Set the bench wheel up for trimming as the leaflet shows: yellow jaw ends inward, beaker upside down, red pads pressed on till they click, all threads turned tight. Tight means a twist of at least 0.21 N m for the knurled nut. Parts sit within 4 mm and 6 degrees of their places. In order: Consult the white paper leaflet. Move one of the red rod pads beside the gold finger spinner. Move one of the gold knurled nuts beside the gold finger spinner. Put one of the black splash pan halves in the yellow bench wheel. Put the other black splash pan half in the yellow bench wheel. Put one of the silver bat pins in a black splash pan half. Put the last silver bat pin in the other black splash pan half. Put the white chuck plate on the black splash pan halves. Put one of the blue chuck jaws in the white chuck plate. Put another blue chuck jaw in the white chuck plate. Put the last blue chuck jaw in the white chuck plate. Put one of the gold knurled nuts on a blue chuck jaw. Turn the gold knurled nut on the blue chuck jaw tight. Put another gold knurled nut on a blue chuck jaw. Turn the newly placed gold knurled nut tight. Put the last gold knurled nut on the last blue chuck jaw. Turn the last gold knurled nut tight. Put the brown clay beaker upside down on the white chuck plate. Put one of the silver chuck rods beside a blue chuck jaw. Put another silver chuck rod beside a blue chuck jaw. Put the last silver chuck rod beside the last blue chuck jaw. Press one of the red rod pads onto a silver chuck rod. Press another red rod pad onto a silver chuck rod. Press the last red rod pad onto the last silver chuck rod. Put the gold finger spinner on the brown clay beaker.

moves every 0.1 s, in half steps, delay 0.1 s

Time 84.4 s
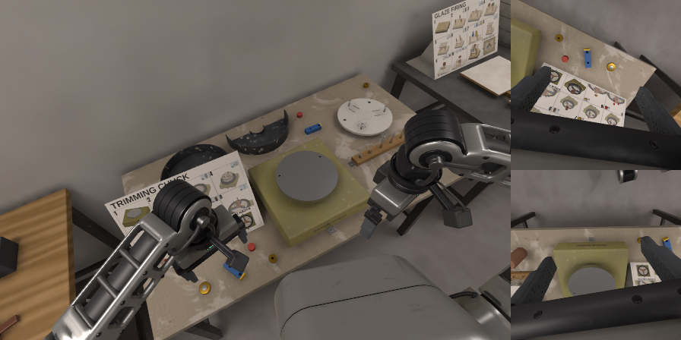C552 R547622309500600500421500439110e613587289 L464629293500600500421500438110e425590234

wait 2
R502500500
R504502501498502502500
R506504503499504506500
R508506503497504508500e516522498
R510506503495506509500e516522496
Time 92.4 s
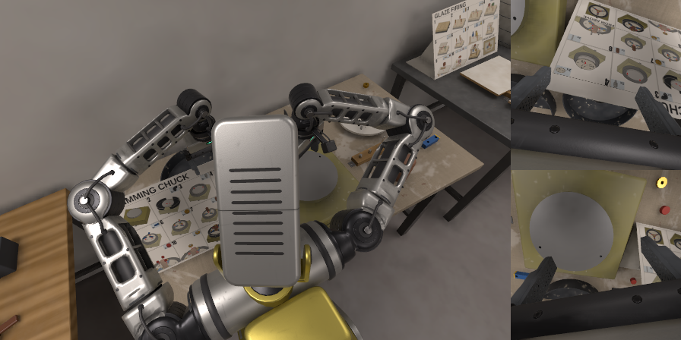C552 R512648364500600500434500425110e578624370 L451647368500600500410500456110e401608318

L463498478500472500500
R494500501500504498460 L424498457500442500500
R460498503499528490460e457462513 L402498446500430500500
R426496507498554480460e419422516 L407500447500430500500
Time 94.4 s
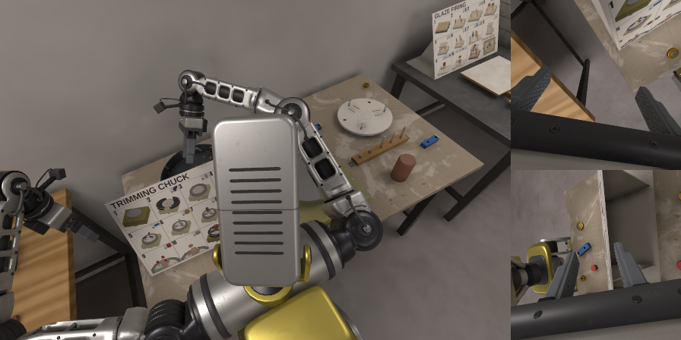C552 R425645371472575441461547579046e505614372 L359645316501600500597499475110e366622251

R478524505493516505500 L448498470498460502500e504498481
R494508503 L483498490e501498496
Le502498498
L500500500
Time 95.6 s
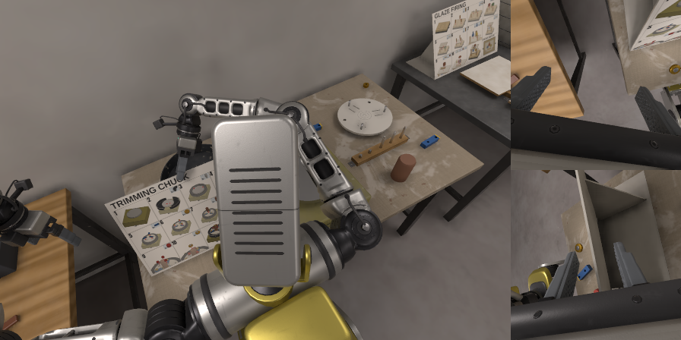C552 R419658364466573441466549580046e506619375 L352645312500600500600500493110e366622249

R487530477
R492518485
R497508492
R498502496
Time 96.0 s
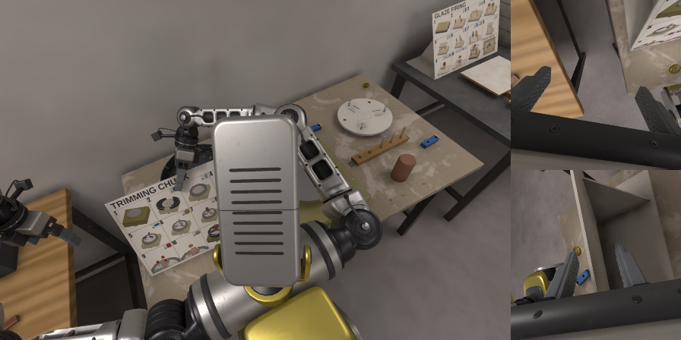C552 R417663360466573441466549580046e505620375 L352645312500600500600500493110e366622249

hold
R500500500500500500460
R500500500500500500460
R500500500500500500471
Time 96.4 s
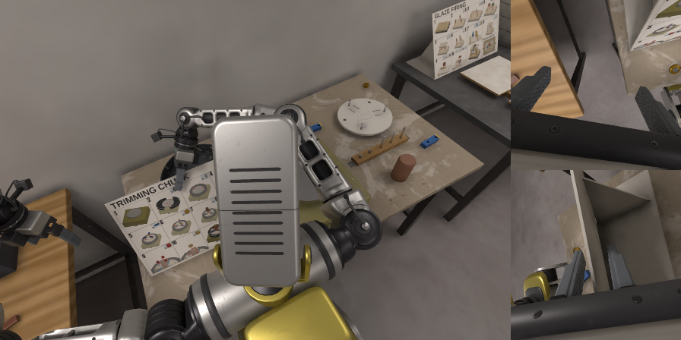C552 R416663360466573441466549580004e505620375 L352645312500600500600500493110e366622249

R500502502
R500500502
R500486500
R500468500
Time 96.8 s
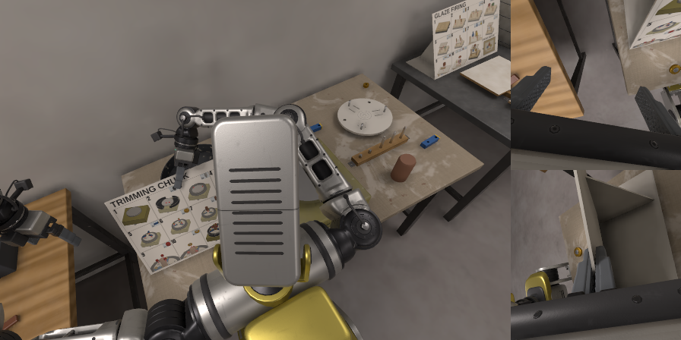C552 R416662360466573441466549580003e505620375 L352645312500600500600500493110e366622249

R500454500
R502450500500500502500
R504440500507500505500
R510428501517500508500e522446483
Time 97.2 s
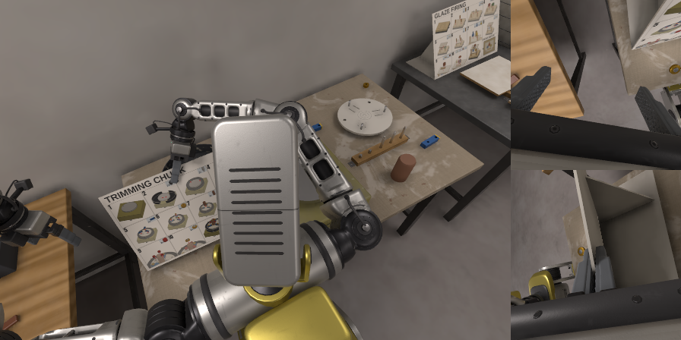C552 R417652360465575443465546582003e506614373 L352645312500600500600500493110e366622249

R512422499524500511500e528438480
R512420499524500511500e528442478
R510420499521500509500
R512420499521500509500
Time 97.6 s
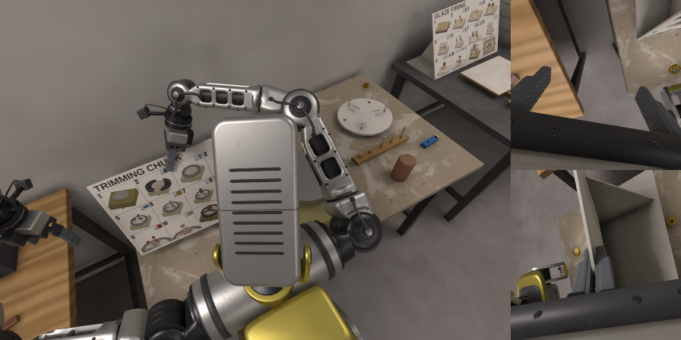C552 R419635360460581457462528588003e511602368 L352645312500600500600500493110e366622249

R512420499522500511500
R512422500522500511500
R515428510521500509500
R521440524519502510500
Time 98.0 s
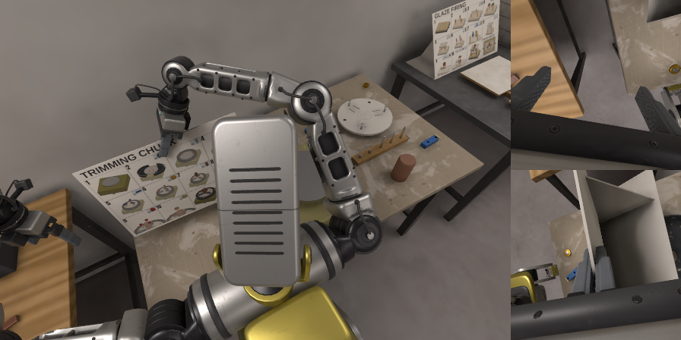C552 R422619360454584471461510591003e515593363 L352645312500600500600500493110e366622249

R534462546513510506500
R545482567504516501500e541492505
R551494582500518500500
R553498586500518500500
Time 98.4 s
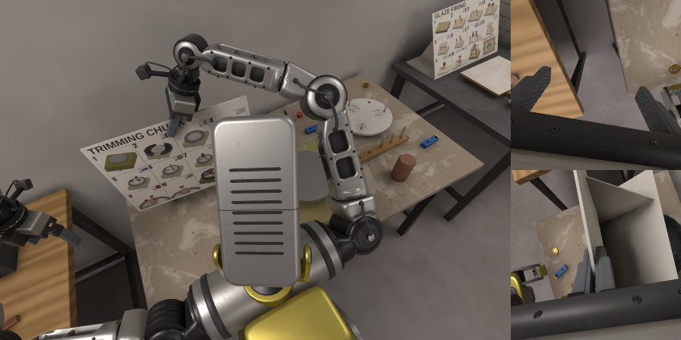C552 R431614373449584480470504595003e523592364 L352645312500600500600500493110e366622249

R557500586500518500500
R559498581500518502500
R562498579502518502500
R566498574502518500500
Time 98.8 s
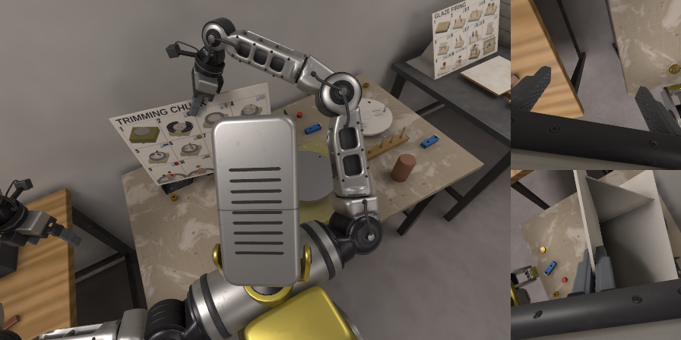C552 R443614391447584487483504598003e532594367 L352645312500600500600500493110e366622249

R571498572500518500500e541504505
R573498569500518500500
R577498565500518500500
R578498563500518500500
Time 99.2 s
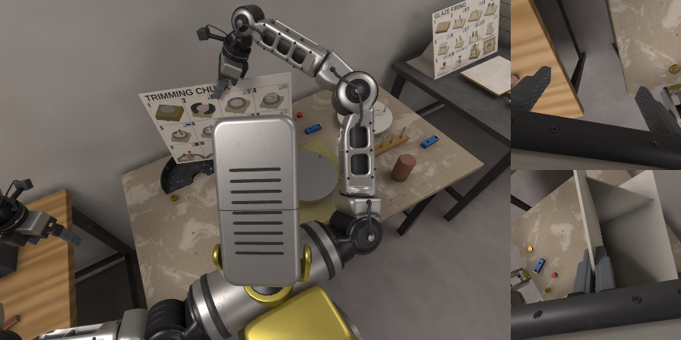C552 R459614406446584494496504600003e541596369 L352645312500600500600500493110e366622249

R582498560500518500500
R584498556502516500500
R587498550502518500500e548506494
R588498545500518502500e549506492
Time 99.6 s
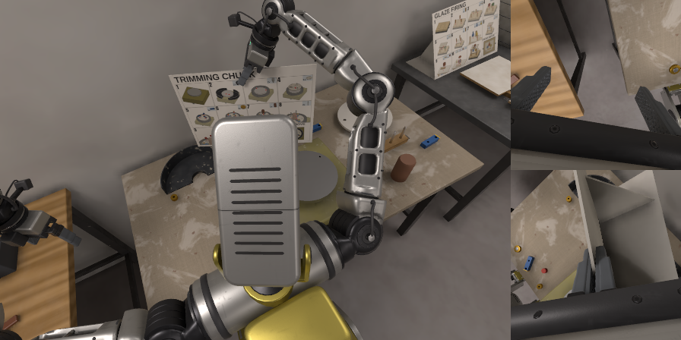C552 R477614418446584502509504599003e551598369 L352645312500600500600500493110e366622249

R590498543500518502500
R592500541500518500500
R593498537500518500500
R595498530500518500500
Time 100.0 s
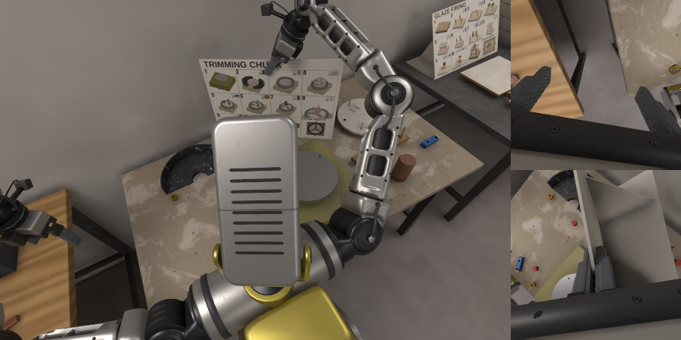C552 R496614427446584508522505597003e560601368 L352645312500600500600500493110e366622249

R596498526502518500500
R597498522502518500500
R599498518500518500500e542508481
R599498516500518500500e538506481
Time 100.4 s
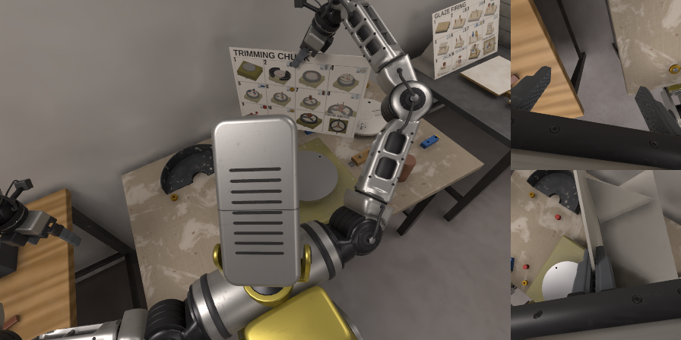C552 R517614432448584516536504593003e570603365 L352645312500600500600500493110e366622249

R598498514500516500500e534512484
R594498512500516500500e531512486
R560498509500510500500e517506490
hold
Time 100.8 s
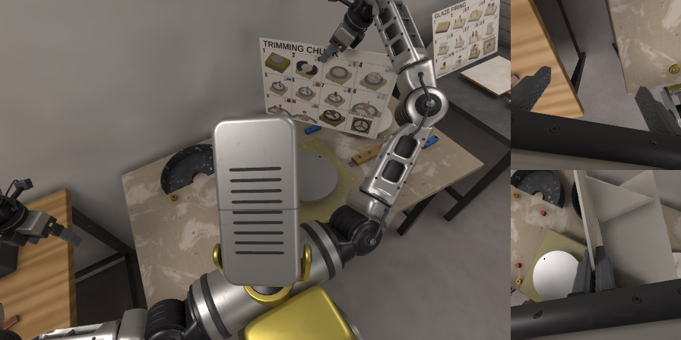C552 R536614434450584521545505589003e576605362 L352645312500600500600500493110e366622249

R498498500
hold
L505502505500502500460
R500498500502500500500 L526520529502506500460
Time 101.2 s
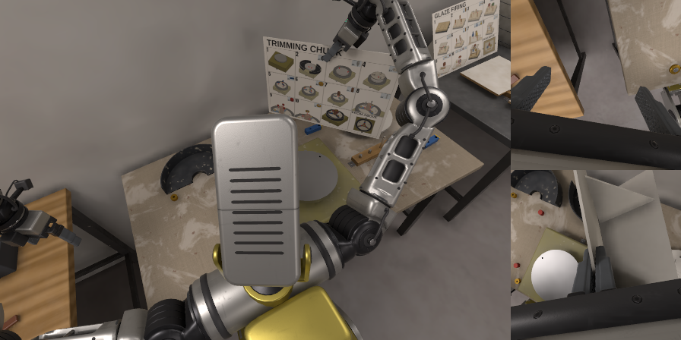C552 R536614434450584521545504589003e575605362 L353645312500600500600500492090e366622249

L551542554506508499460
R500498500 L565552568506510499476
L565552570506512499500
L565550570506512499500
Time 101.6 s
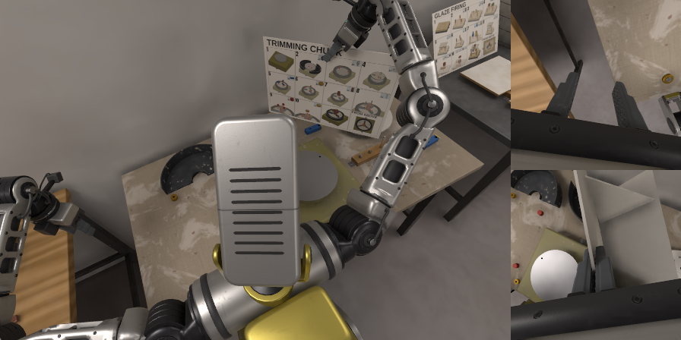C552 R536614434450584522545504589003e576605362 L365655326500600503599500485046e366621255

L565550568508512499500e501488542
L565552568508512499500e504486546
L565552568508512497500
L565552570508512497500
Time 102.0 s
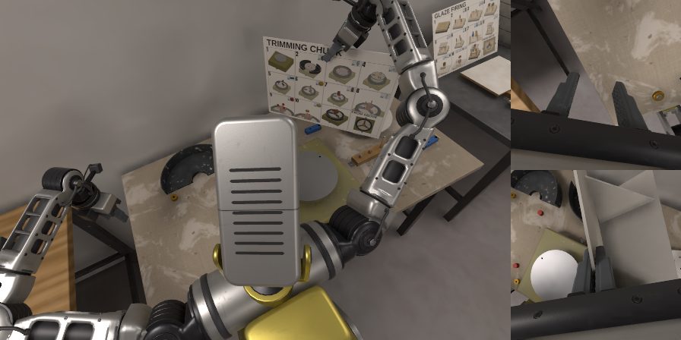C552 R536614434450584522545504589003e575605362 L378666340502600507597500476046e366619265

L565552570508512497500
L565552570506512497500
L565550570506512499500
L565550570508512499500e519500574
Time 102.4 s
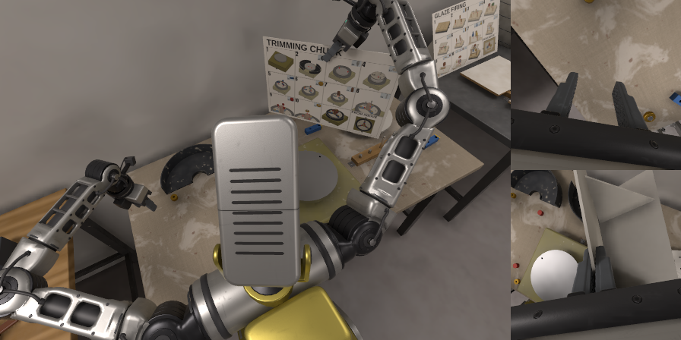C552 R535614434450584522545504589003e575605362 L392677355504599511595500468046e368619280

L565552570508512497500e523504574
L565552570508512497500
L565552570508512497500
L565550570508512497500
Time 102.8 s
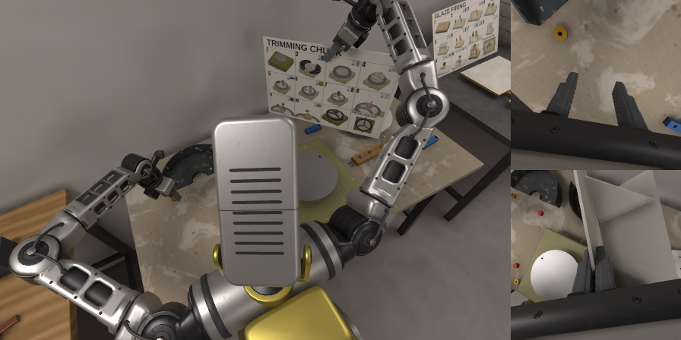C552 R535614434450584522545504589003e575605362 L407689369507599515591500460046e374621296

L565550570506512497500
L563550571506512497500
L563552571508512497500
L565552570508512497500
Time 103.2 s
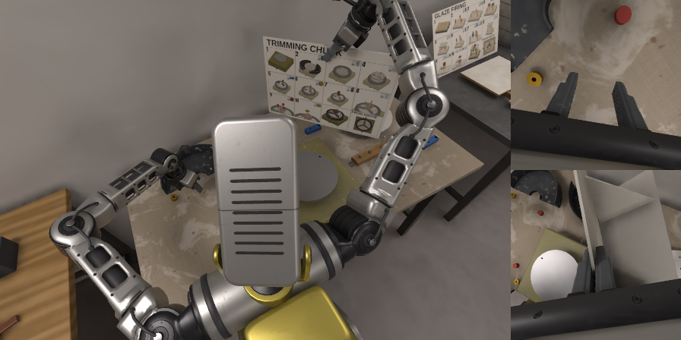C552 R535614434450584522545504589003e575605362 L420700384511598518588499452046e383628312

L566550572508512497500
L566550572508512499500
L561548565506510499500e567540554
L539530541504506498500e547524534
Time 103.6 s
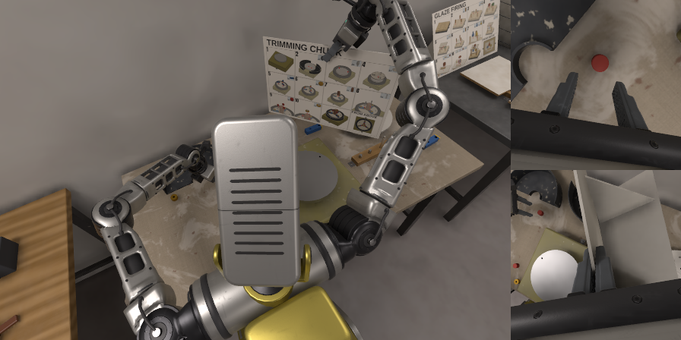C552 R535614434450584522545504589003e575605362 L434710398514597520583499444046e396638325

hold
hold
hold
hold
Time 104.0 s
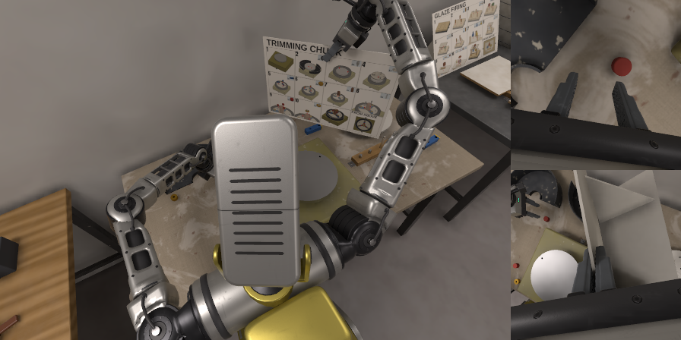C552 R535614434450584522545504589003e576605362 L436712400515597521583499444046e398639326

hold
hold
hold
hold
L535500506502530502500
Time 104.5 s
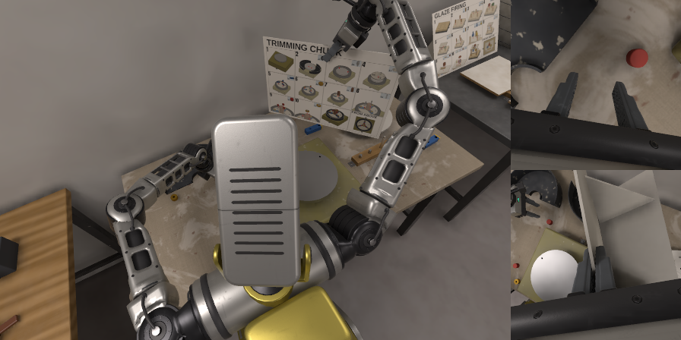C552 R536614434450584522545504589003e576605362 L436712400515597521583499444046e398639326

L568500510502558502500
L586500509500570500500
L578500508500566500500
L549500504500542500500
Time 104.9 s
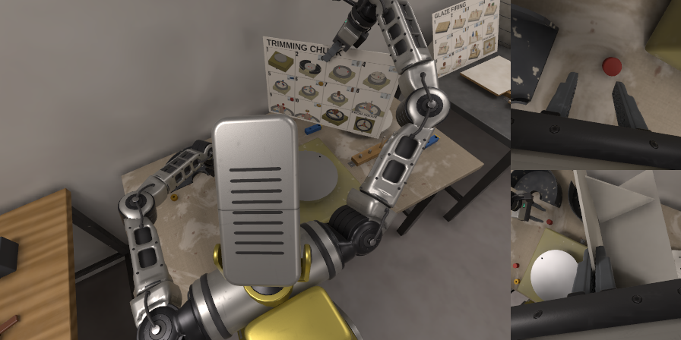C552 R536614434450584522545504589003e576605362 L450712402522597514554500416046e409643331

L518500500
hold
hold
L498522500
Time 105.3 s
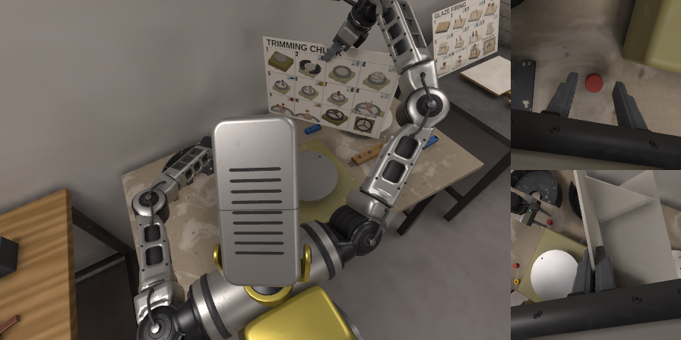C552 R535614434450584522545504589003e576605362 L454712402523597512544500410046e411644332

L498540500
L500538500
L498520500
hold
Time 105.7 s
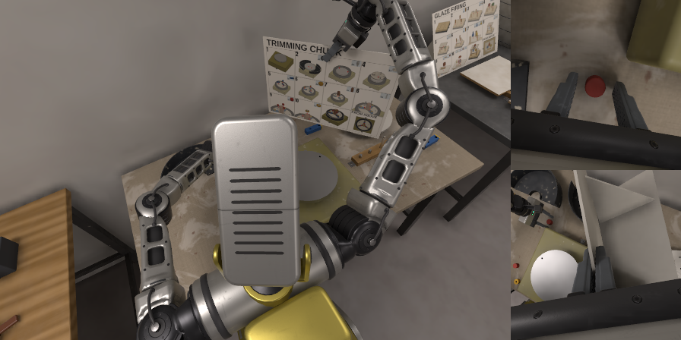C552 R535614434450584522545504589003e576605362 L454718402523597511544500410046e412648332

L500502500
L500500500500502500460
L500500500500502500460
L500500500500500500462
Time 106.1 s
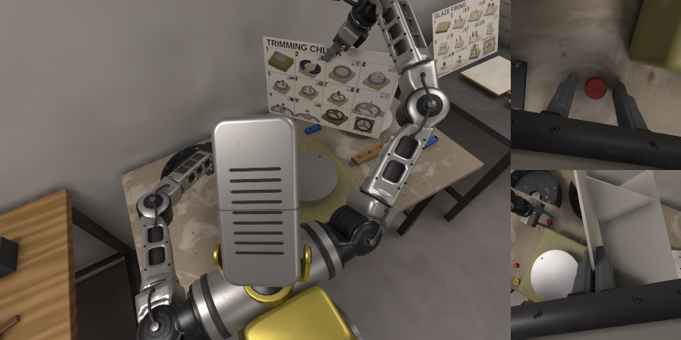C552 R536614434450584522545504589003e576605362 L453719403523597511543500410025e412648332

hold
L497500492502502500500
L483498460500514500500
L466496424500528500500
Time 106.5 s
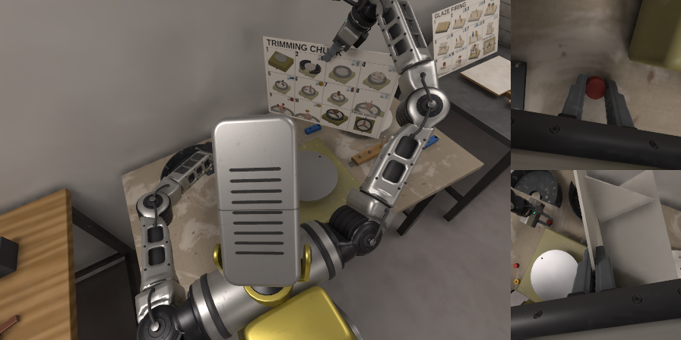C552 R536614434450584522545504589003e576605362 L453719401523596512542501409024e408647331

L458492406500536500500
L458492403498538498500
L458492403498538498500
L460494402498538500500
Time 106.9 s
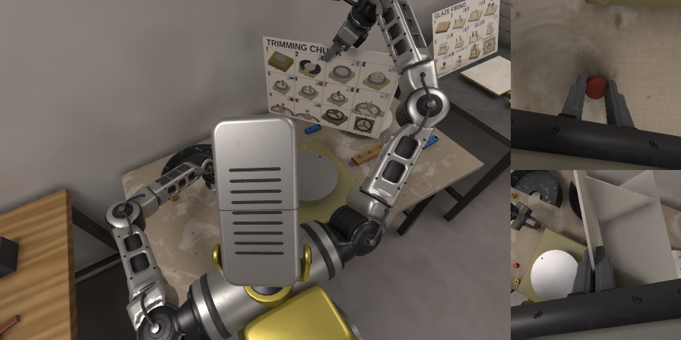C552 R536614434450584522545504589003e576605362 L444717382526596505518501402024e389644320

L458494403498538500500
L458494403498538500500e442484437
L458494403498538500500e448486436
L458494403498538500500e449488430
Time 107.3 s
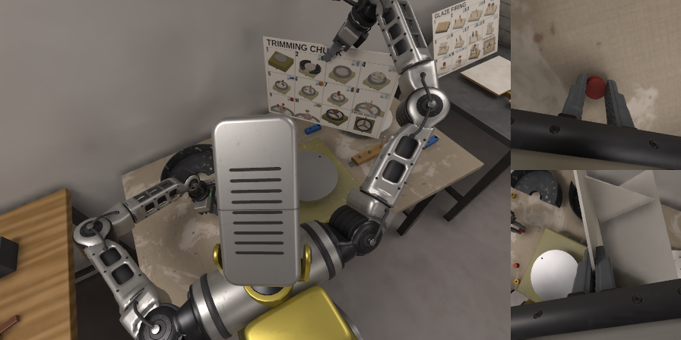C552 R535614434450584522545504589003e576605362 L436716361526597498490501400024e377641307

L456494403498536500500e452490425
L456492403500536500500e461490426
L457494401498538500500
L456494403498538500500
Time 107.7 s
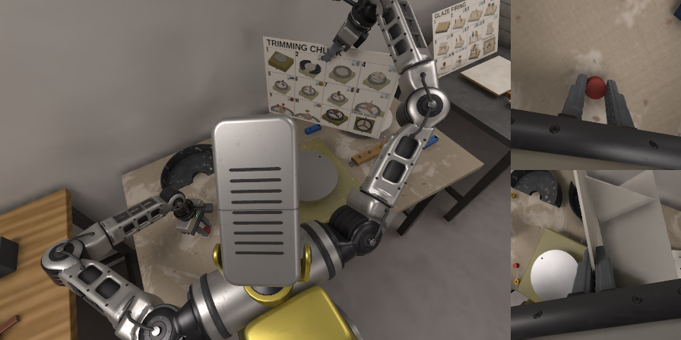C552 R536614434450584522545504589003e575605362 L426715341525597492464501407024e368639291

L456494403498538500500
L456494403500538500500
L456494403500538500500
L456494403498538500500
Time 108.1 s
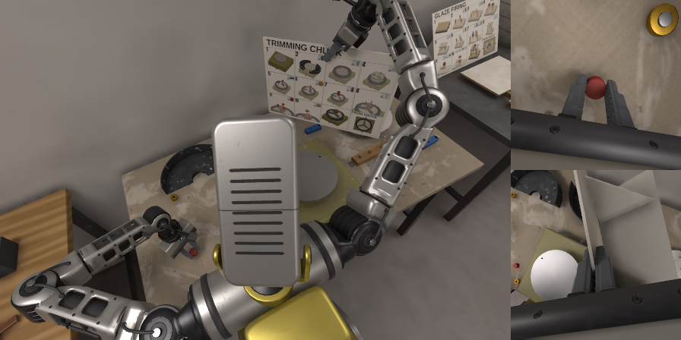C552 R535614434450584522545504589003e575605362 L417714320522597486440501420024e363640271

L456494405498538500500
L459494410498534500500
L473496443498522500500
L489498479
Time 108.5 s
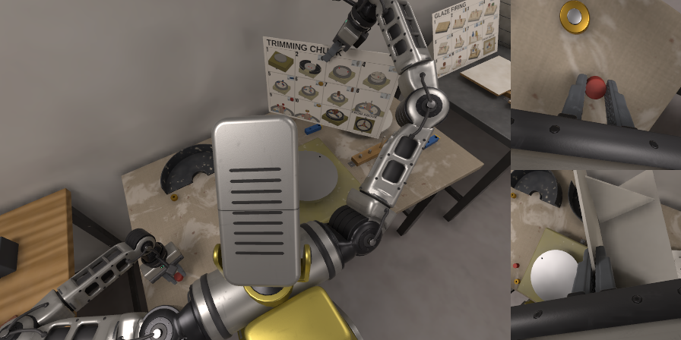C552 R535614434450584522545504589003e575605362 L409712301517597480422501437024e363642251

hold
L500500500
R500498498 L500502498
L498512498500500502500
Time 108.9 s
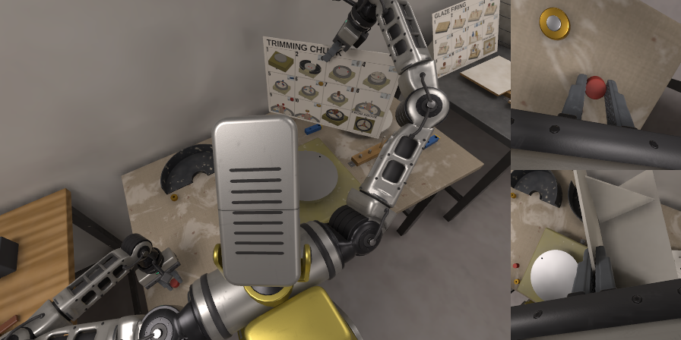C552 R535614434450584522545504589003e575605362 L408712300517596479421501439024e363642251

L498524498
L498526500e499498508
L500522500
L500516500
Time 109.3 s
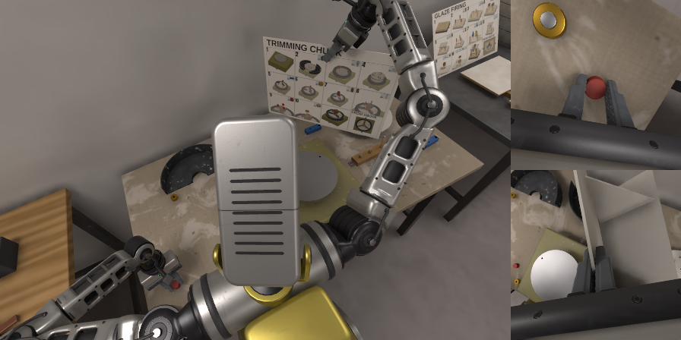C552 R535614434450584522545504589003e576605362 L408717300516597479421500439024e363642253

L500512498
hold
hold
L500502500500500500522
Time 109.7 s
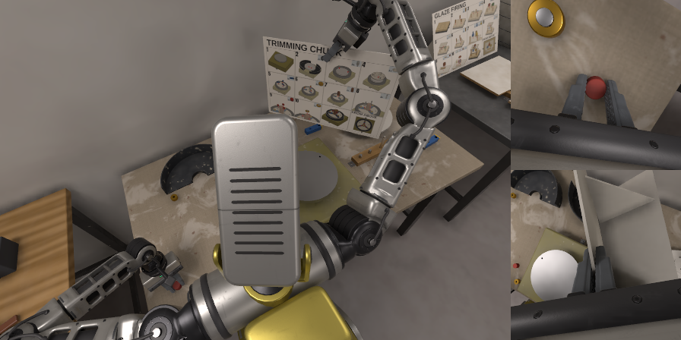C552 R536614434450584522545504589003e576605362 L408719300516597480421500439024e363642253

hold
hold
hold
L500494500
